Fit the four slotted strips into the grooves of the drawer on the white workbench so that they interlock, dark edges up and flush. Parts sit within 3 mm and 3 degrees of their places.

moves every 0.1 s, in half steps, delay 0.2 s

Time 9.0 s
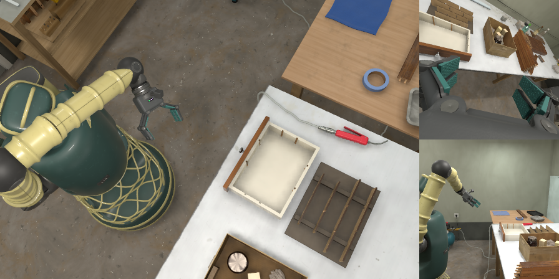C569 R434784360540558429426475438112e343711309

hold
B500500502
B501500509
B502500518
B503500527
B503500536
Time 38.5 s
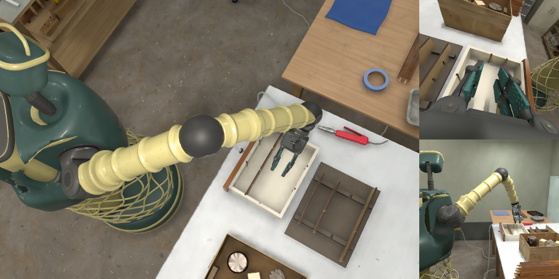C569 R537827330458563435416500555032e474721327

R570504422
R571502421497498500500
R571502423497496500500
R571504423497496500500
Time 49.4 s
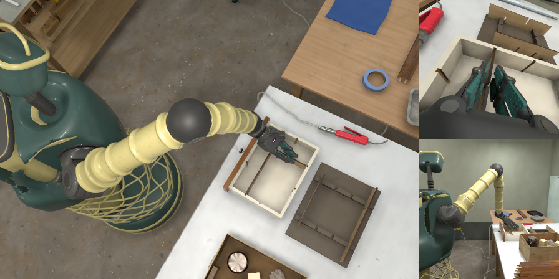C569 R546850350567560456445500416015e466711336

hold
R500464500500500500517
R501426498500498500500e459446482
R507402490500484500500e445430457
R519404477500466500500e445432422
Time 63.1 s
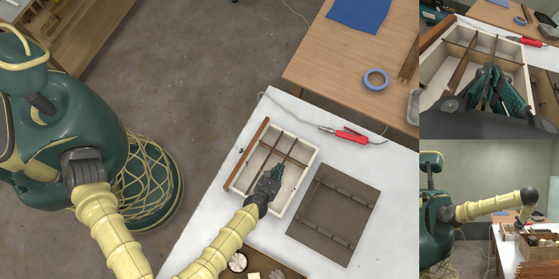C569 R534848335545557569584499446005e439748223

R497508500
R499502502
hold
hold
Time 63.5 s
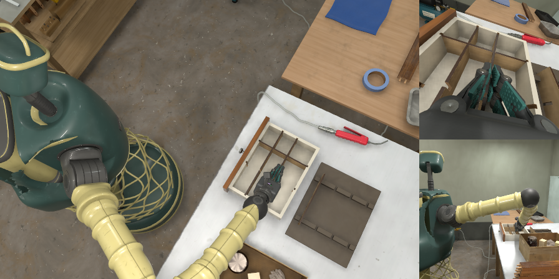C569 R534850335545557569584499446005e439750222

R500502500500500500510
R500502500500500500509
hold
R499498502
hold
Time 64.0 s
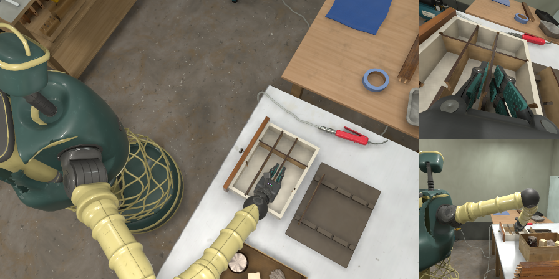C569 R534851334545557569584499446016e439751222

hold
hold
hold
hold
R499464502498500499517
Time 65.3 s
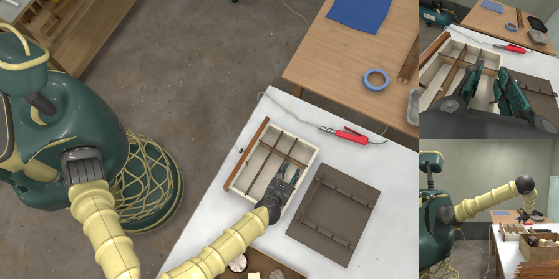C569 R546826323543560568585499447032e434732227

R574510430
R556520447497500500500
R535526466
R517516487
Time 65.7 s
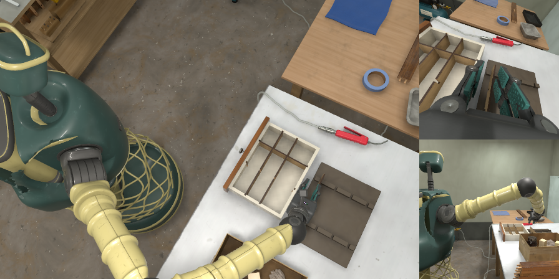C569 R561828308541562567585500447032e439737228

R505506496
hold
hold
R498520499
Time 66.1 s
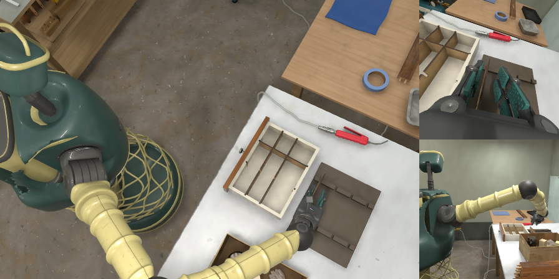C569 R563830307542562566585499447032e441739228

R498544496
R498558496501502498500
R498560499
R497550500
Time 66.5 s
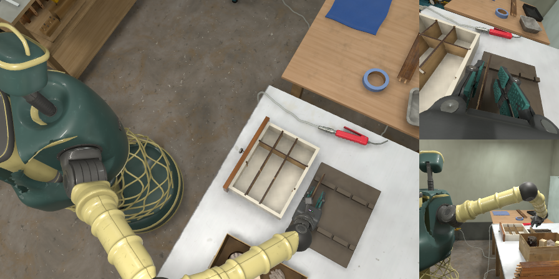C569 R563838306542562566585499447032e442744227

R499536502498500499500
R499518502
hold
hold
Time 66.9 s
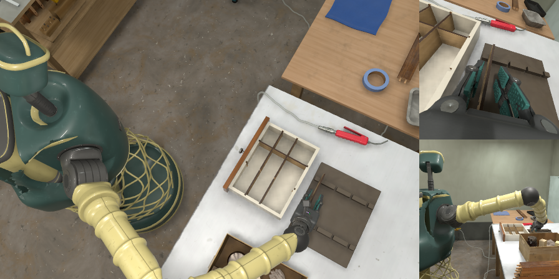C569 R563847306543562566585498447032e444749226

R499498502500500500468
hold
hold
hold
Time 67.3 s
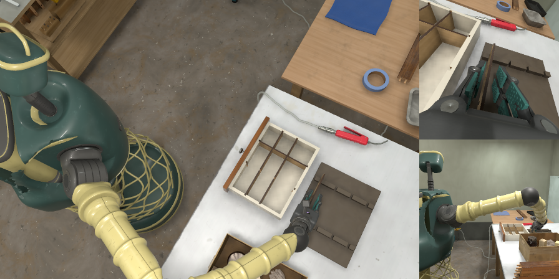C569 R563847306543562566585498447005e444749226

hold
hold
R499474502
R499448502e486474499
R499426502
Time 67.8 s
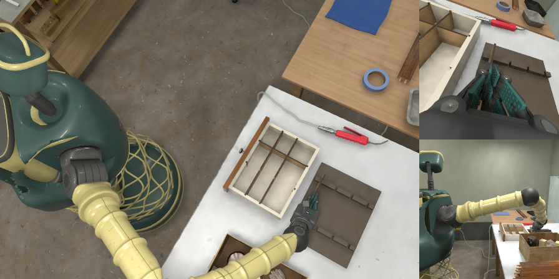C569 R563847306543562566585498447005e444749226

R499420502
R500428503
R500446503
R500470500
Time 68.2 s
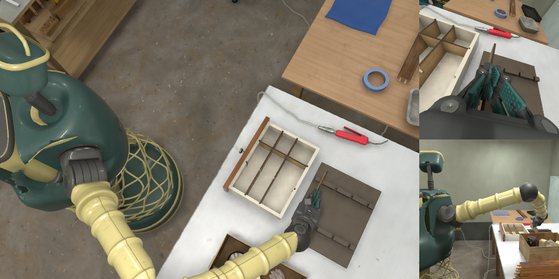C569 R563831306543562566585498447005e440739228

R500488500
hold
R500498503
hold
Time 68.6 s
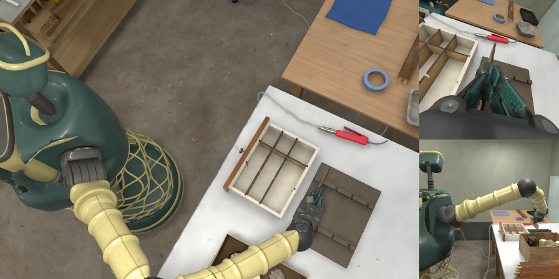C569 R563826306543562566585498447005e439736228

hold
R481496516500528500500
R464494528500556500500
R452490534498566499500
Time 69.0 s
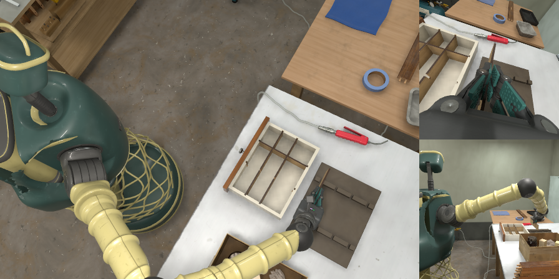C569 R563826306544562565583499445005e439736228

R451492536498568499500
R453494537498568499500
R452494534500568500500e517406612
R453494527499568502500e526410633
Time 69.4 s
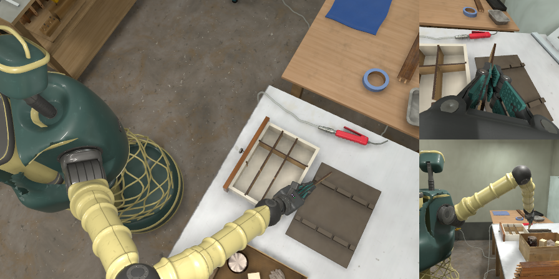C569 R553824314573560533543499410005e435713243

R455498524497568500500e530422644
R455500521497568500500e532432658
R454498528498568499500e531442667
R452494532498568499500
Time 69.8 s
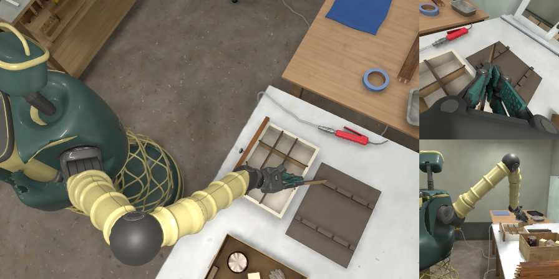C569 R543823319580560495494499400005e440696271

R449498535497566500500
R443502540497552500500
R438510544497536500500
R448522536498520499500
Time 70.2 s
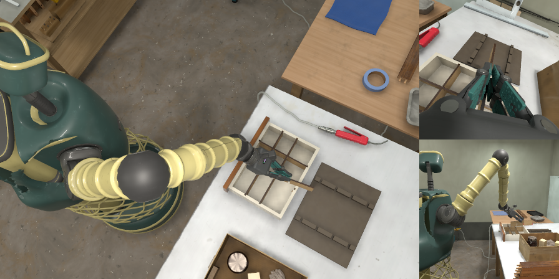C569 R532823327570559461452499412005e444689302

R464534525
R483532513
R495520504e511508513
hold
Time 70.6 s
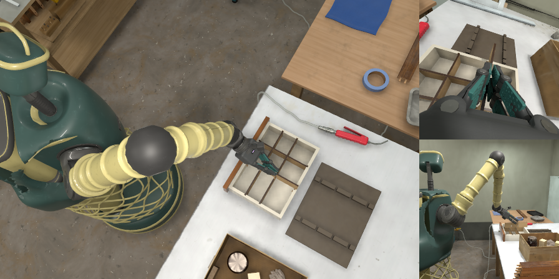C569 R524829332567559454444499417005e448691311

R498502499
hold
hold
R499500502
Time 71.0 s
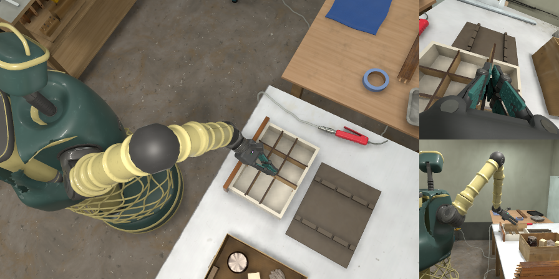C569 R524830332567559455444499417005e449692312

hold
hold
hold
hold
R500508503
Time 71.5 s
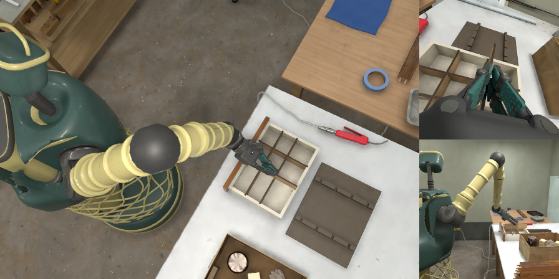C569 R524830332567559455444499417005e449692312

R501516506501498498500
R501518506
R498514503500500497500
R493508502
R492504504
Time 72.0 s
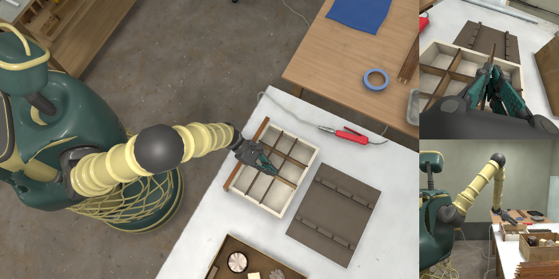C569 R524833333568558455445500417005e452694313

R496504502500500503500
R500508500504500505500
R500508500
R502506501502498504500
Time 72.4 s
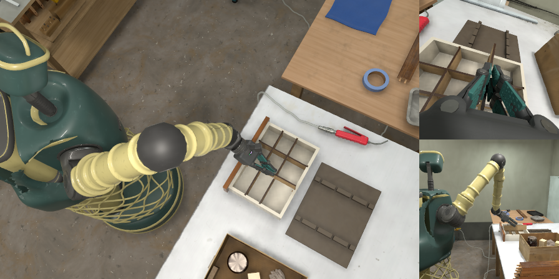C569 R524834333568558455445500417005e453695313

R502506501
R501508498502500504500
hold
hold
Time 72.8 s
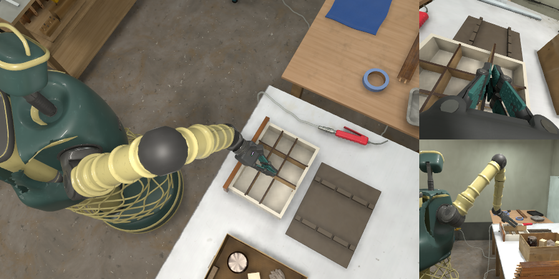C569 R524836333566561457445500416005e453696311

hold
R499510502500500497500
R500520500
R500524500
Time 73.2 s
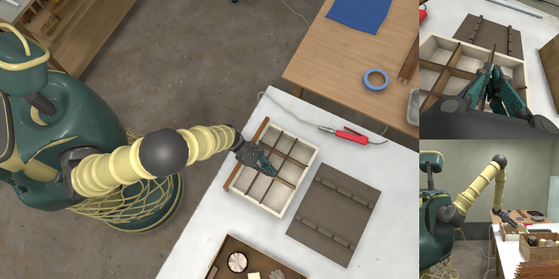C569 R524837333566562457445500416005e454696311

R500520500
R499522502
R500526500
R500524500e515516513
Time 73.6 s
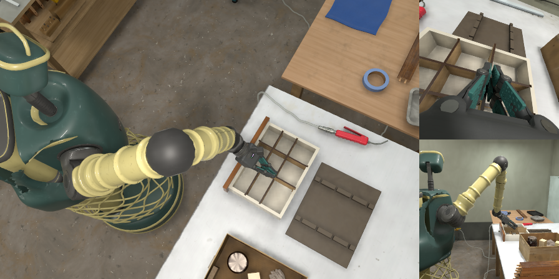C569 R524841333566561457445501416005e457699312

R498520499
R499512502
R499508502
hold
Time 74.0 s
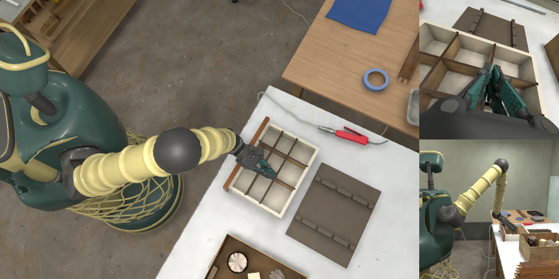C569 R524847333567561457445501416005e461703314

hold
R500502500500502500510
R500502500500502500509
hold
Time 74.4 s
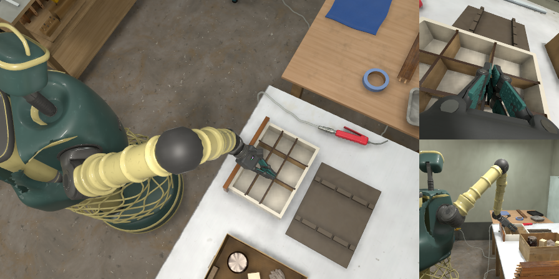C569 R524847333566561457445501417005e461704314

hold
hold
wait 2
R500468500500500500517
R499436502
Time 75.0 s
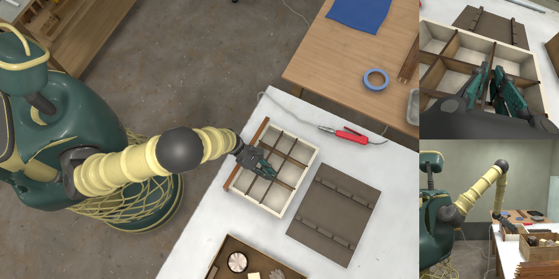C569 R524848333566561456444501417015e461704315

R490412507
R481408513e430434491
R469410522e426436500
R459418529e428442504
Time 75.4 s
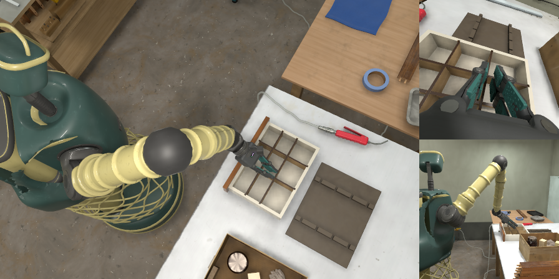C569 R523834334566561457444501417020e449692311

R456432530e439452505
R464448525
R481472516
R494492505
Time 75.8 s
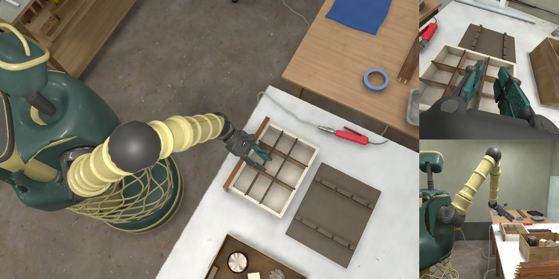C569 R515819339566561457445501417032e438683311

hold
hold
hold
hold
